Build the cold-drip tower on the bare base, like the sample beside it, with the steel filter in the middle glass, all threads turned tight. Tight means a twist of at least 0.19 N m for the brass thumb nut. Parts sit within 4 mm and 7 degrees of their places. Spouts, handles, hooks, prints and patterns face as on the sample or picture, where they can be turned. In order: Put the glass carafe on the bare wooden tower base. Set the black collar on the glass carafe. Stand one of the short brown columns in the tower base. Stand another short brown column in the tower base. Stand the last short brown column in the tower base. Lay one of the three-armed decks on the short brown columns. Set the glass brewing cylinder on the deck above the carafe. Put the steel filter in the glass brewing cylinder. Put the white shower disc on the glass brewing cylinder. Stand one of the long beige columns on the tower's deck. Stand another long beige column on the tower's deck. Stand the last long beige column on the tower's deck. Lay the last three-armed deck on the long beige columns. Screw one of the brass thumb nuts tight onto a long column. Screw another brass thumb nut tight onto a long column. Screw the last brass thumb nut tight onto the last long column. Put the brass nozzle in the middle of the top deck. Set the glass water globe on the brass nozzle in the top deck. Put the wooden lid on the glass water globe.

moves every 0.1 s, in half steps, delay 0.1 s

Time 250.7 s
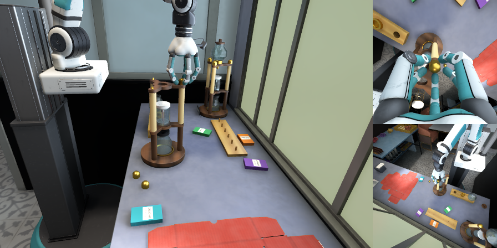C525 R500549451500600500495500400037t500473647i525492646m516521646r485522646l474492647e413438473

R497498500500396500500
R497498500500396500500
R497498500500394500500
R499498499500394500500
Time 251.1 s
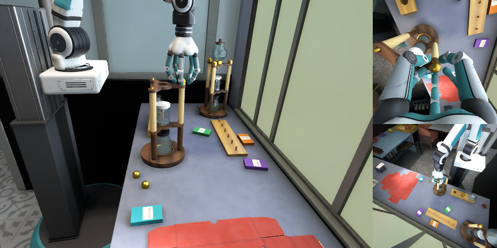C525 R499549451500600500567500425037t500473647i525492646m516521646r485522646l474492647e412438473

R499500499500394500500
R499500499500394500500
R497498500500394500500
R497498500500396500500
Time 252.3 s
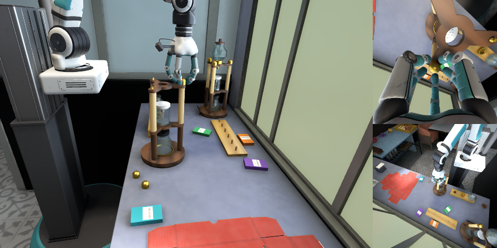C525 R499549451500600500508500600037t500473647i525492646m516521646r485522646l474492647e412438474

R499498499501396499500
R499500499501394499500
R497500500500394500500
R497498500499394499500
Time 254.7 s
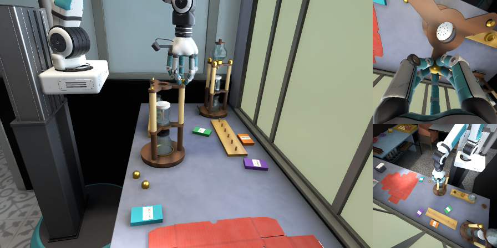C525 R499549451500600500559500580021t500482646i518494646m511515646r489516646l482495646e412438474

R497498500500608500500
R497498500501608499500
R499498499501608499500
R499498499500608500500
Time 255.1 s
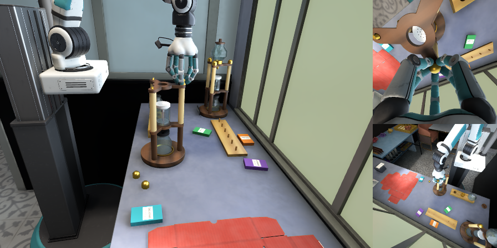C525 R499549451501600500600499504021t500482646i518494646m511515646r489516646l482495646e412438473

R499498499500608500500
R499498499500608500500
R497498497501608499500
R497498497501608499500
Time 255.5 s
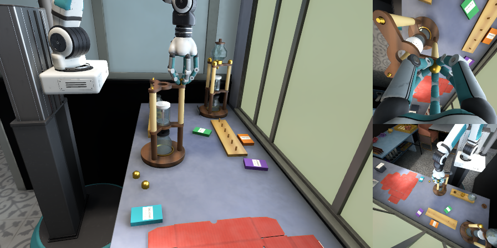C525 R499549451500600500579500439021t500482646i518493646m511515646r489516646l482495646e412438473

R497498497500608500500
R499498499500608500500
R497498500500610500500
R496498498500610500500t500512493i485507491m489487490r508484490l517504490
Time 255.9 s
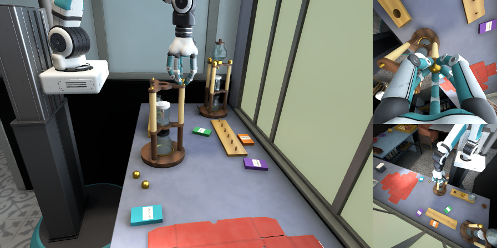C525 R499549451500600500502500400021t500482646i518493646m512515646r490516646l482495646e412438473

R497498497500608500500t500510495i488506493m490490492r506486492l514502492
R497498497500608500500i488507493r505486493
R497498500501608499500
R497498500500610500500t500512494i485508491m488489491r505484491l516502491
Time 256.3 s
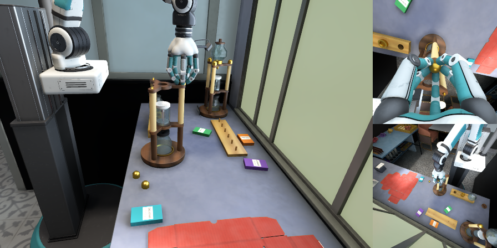C525 R499549451500600500430500428022t500481646i518492646m513514646r491517646l482496646e412438473

R497498500500604500500t500514493i483509490m486487490r506482490l518501491
R497498500500580500500t500515492i481510488m483486488r507480488l520501489
R497498500500500500500m483487488r506480488l520500489
Ri482513488m480488488l520497490
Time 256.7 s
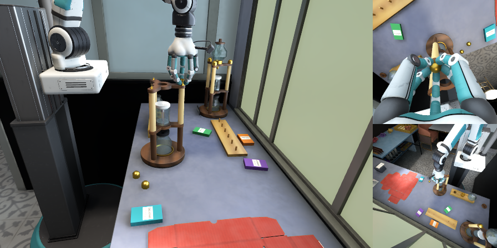C525 R499549451500600500406500465022t500481646i518492646m515513646r491516646l483498646e412438473

Rl520497490
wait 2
Ri482509488m484487488r509483489l519500489
Rt500507496i491505495m492494495r504491495l510499495
Rt500499500i500501500m499500500r500499500l500500501
Ri501500500m500501500r499500500l499500500
Rm500501500r499500500
Rt500500499i500500499r499500499l499499499
Rt500499499i501500499m500501499r499501499
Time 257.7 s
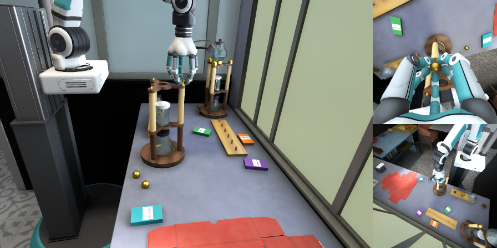C525 R499549451500600500409500459026t500479647i521492646m516516647r489517646l481497646e412438473

Rt500494500i505499500m502505500r497504500l494497500
Rt500493500i506499500m502507499r496504500l494497500
Rt500495501m501506501l495497501
Rt500499500i502500500m499502500
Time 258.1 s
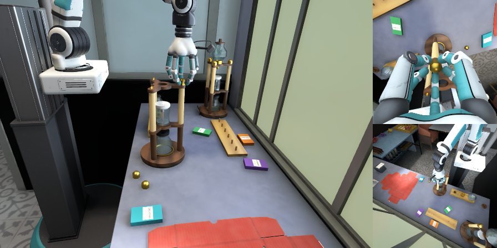C525 R499549451500600500409500460035t500474646i525491646m517520646r486520646l476494646e413438473

Ri499501500l499498500
Ri499501501m499499500
Rr500500501l500499500
hold
Rm500501500r499501500
Rt500504500i496501500m498498500r502498500l503501500
Rt500505500i494502500m497497500r503496500l505502500
hold
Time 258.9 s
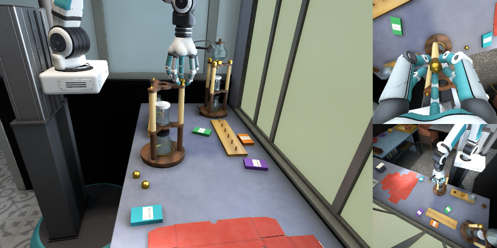C525 R499549451500600500409500460034t500476646i524492647m515521646r485521647l476492647e413438473

Rt500505500i494502499m497496500r503495500l505502500
Rt500505500i499501499m497496500r503495500l505502500
Rt500505500m497496500r503495500l505502500
Rt500499500m500500499r502497500l505502500
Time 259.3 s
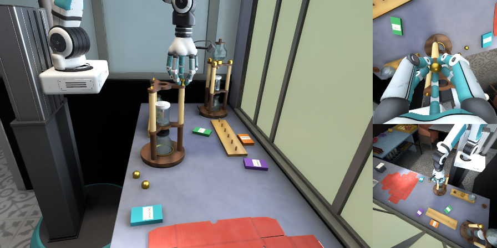C525 R499549451500600500409500460025t500480647i521493647m513518647r488517647l481494647e413438473

Rt500506497i491503496m495493496r505494496l507502496
Rt500514492i480506489m488484489r511485488l517505489
Rt500517491i477507487m486481487r513482486l520506486
hold
